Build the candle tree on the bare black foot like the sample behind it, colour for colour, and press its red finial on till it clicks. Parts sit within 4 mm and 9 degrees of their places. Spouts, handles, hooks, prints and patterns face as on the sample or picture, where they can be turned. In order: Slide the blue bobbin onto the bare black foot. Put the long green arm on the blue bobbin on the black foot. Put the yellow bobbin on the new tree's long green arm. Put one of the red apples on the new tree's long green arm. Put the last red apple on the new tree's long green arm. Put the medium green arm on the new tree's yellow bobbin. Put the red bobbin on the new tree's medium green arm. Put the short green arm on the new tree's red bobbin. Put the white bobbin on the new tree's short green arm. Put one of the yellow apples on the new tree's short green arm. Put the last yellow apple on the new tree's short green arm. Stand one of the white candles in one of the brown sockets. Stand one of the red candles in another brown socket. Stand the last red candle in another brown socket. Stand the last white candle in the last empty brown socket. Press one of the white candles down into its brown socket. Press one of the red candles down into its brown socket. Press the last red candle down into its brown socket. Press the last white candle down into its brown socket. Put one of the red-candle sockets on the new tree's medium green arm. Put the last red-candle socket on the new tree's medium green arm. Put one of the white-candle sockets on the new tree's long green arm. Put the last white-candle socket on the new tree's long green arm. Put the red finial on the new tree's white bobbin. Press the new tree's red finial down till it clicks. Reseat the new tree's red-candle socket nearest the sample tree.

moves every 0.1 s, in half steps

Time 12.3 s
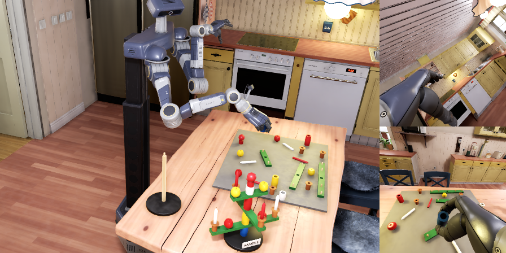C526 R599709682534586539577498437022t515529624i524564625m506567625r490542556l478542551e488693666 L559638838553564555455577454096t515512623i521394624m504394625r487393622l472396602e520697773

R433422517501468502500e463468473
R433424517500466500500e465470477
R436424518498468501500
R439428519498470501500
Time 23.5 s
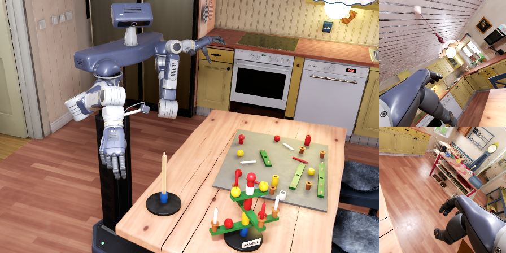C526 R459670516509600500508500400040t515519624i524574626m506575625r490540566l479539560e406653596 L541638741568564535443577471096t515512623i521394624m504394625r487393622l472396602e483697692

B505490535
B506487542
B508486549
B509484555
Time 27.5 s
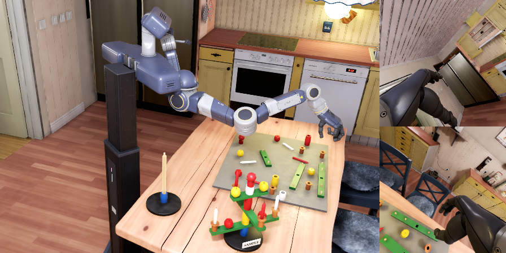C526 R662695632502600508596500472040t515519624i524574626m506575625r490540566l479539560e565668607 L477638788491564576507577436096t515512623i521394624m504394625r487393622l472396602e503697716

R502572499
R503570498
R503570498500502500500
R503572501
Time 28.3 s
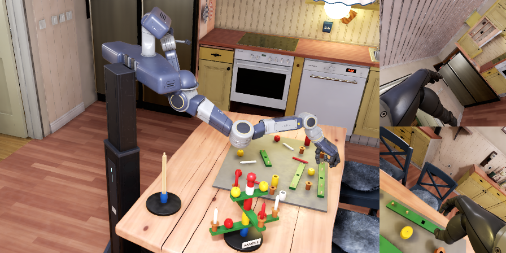C526 R664729631502600508596500471040t515519624i524574626m506575625r490540566l479539560e562684610 L477638788491564576507577436096t515512623i521394624m504394625r487393622l472396602e503697716

R502570499
R502568499
R503562501
R500552500
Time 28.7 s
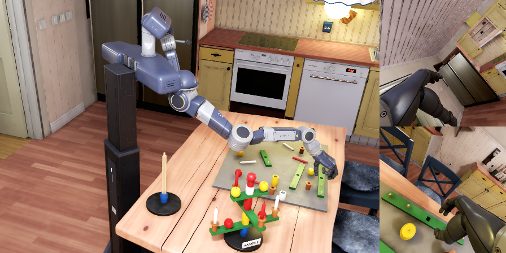C526 R666744631502600508596500471040t515519624i524574626m506575625r490540566l479539560e562690614 L477638788491564576507577436096t515512623i521394624m504394625r487393622l472396602e503696716

R498540501
R497530502
R497514502
hold
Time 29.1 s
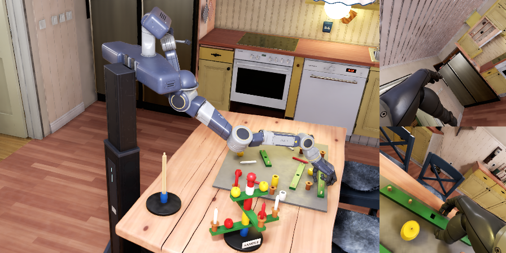C526 R666751631503600508596500471040t515519624i524574626m506574625r490540566l479539560e562692616 L477638788491564576507577436096t515512623i521394624m504394625r487393622l472396602e503696716

hold
Rt500508500i500490500m500492500
Rt500512500i500488500m500489500
Ri500493499m500489500
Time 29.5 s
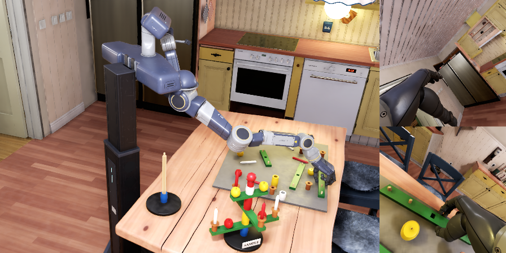C526 R666751631503600508596500471025t515526625i524566626m506567625r490540566l479539560e562692616 L477638788491564576507577436096t515512623i521394624m504394625r487393622l472396602e503697716

Rt500501500m500495500
R496500500t501505498i499495498m500499499
Rt502515495i498490498m500495497r500501498l500500498
Rt503525492i498487497m499491496r500500497l501500497
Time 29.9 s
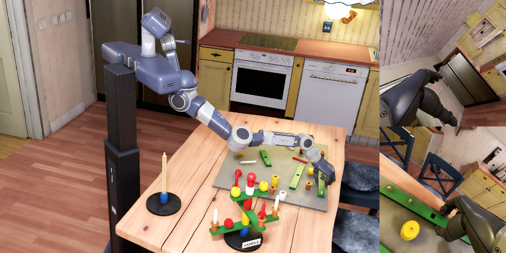C526 R666751631503600508596500471023t515527624i524565625m506566624r490540565l479539559e562692616 L477638788491564576507577436096t515512623i521394624m504394625r487393622l472396602e503697716

Rt503526491i498486496m499489496r500500497
Rr500500497l501501497
Rr500500497
Rt502524492r500500497l500500498
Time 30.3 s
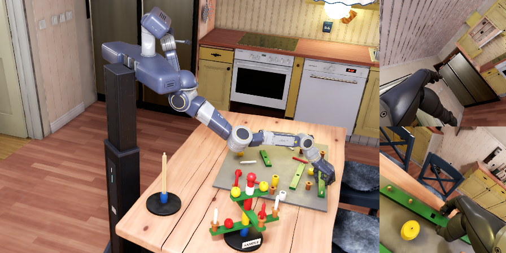C526 R666751631503600508596500471022t515528624i524565625m506565625r490540561l479540555e562692616 L477638788491564576507577436096t515512623i521394624m504394625r487393622l472396602e503697716

Rr500500497l500500498
hold
R496488500r500501497l500501498e502490496
R495466503
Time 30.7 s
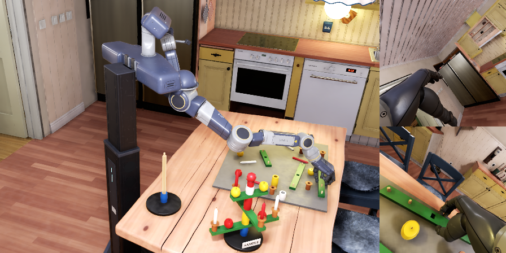C526 R666751631502600508596500471022t514528624i524565625m506565625r490540558l479540553e562692616 L477638788491564576507577436096t515512623i521394624m504394625r487393622l472396602e503697716

R485446518500492500500
R469438542500480500500r500501499l500501498
R458434558500472500500
R454432563500470500500e489490474
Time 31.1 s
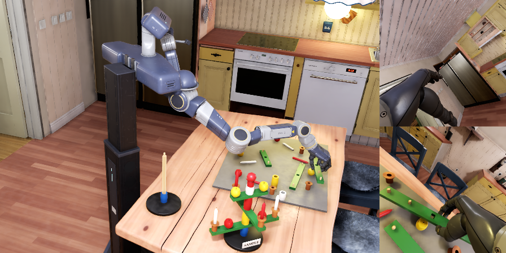C526 R659737640501600508599500487022t514528624i524565625m506565625r490542557l478541551e560690610 L477638788491564576507577436096t515512623i521394624m504394625r487393622l472396602e503697716

R454432563500470500500r499501499e494484478
R455434565501468502500e496484486
R455432565501468502500e503482493
R453432566501470502500e505482497
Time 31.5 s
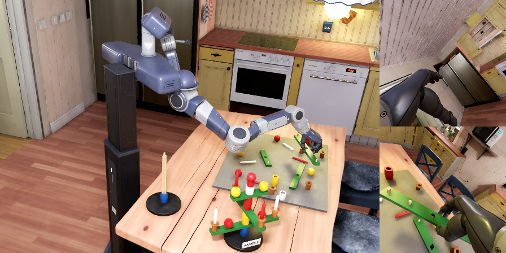C526 R650722655499600508599500510022t514528624i524565625m506565625r490542556l478541551e559687606 L477638788491564576507577436096t515512623i521394624m504394625r487393622l472396602e503697716

R453432566501470502500e509478499
R453434566501468502500e511476503
R455432565500468500500e514474508
R455432565500470500500e516472511
